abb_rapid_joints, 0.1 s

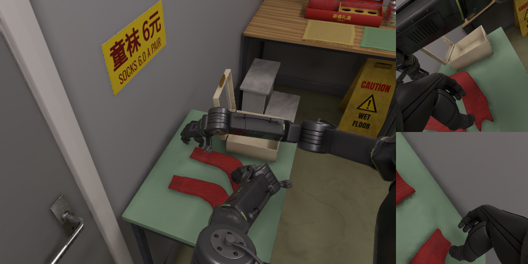R joints 51 36 -43 79 26 -72 20, 664 -312 60, 5 -29 -96, 100 3 4, 36, tips 13 15 104, 18 64 105, 3 64 105, -10 64 102, -23 66 92. L joints 95 -5 -112 93 53 -43 68, 433 -207 61, 4 -5 -100, -60 80 -6, 36, tips 13 -15 104, 18 -64 105, 3 -64 105, -10 -65 102, -23 -66 92. Torso joints 690. Base. Camera 311 353 819, 33 -65 -68, -90 -43 -3
T_ROB_R: MoveAbsJ [51.2,36.4,-42.6,78.7,25.7,-71.5,19.7], vmax, fine, tool0;
T_ROB_R: g_MoveTo 35.8;
T_ROB_R: Set_thumb [12.7,15.4,104.3];
T_ROB_R: Set_index [17.6,63.7,105.2];
T_ROB_R: Set_middle [3.4,63.9,105.1];
T_ROB_R: Set_ring [-10.4,64.2,102.3];
T_ROB_R: Set_little [-23.0,66.0,91.7];
T_ROB_L: MoveAbsJ [94.9,-4.6,-112.4,93.2,52.9,-42.7,67.8], vmax, fine, tool0;
T_ROB_L: g_MoveTo 36.4;
T_ROB_L: Set_thumb [12.9,-15.0,104.1];
T_ROB_L: Set_index [17.5,-63.8,105.3];
T_ROB_L: Set_middle [3.5,-64.2,105.3];
T_ROB_L: Set_ring [-10.4,-64.7,102.2];
T_ROB_L: Set_little [-22.9,-66.2,91.5];
Set_torso [690.0];
Set_base [0.0,0.0,0.0];

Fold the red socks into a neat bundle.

T_ROB_R: MoveAbsJ [51.7,35.9,-42.8,77.4,25.8,-71.3,19.2], vmax, fine, tool0;
T_ROB_R: g_MoveTo 36.5;
T_ROB_R: Set_thumb [12.8,15.3,104.3];
T_ROB_R: Set_index [17.5,63.9,105.2];
T_ROB_R: Set_middle [3.4,64.0,105.1];
T_ROB_R: Set_ring [-10.4,64.0,102.2];
T_ROB_R: Set_little [-22.9,65.4,91.7];
T_ROB_L: MoveAbsJ [94.2,-4.7,-112.2,92.8,52.3,-42.7,67.4], vmax, fine, tool0;
T_ROB_L: g_MoveTo 36.5;
T_ROB_L: Set_thumb [12.8,-14.6,104.0];
T_ROB_L: Set_index [17.5,-63.6,105.3];
T_ROB_L: Set_middle [3.5,-63.5,105.3];
T_ROB_L: Set_ring [-10.4,-65.3,102.2];
T_ROB_L: Set_little [-22.9,-66.1,91.5];
Set_base [0.1,-0.1,0.0];
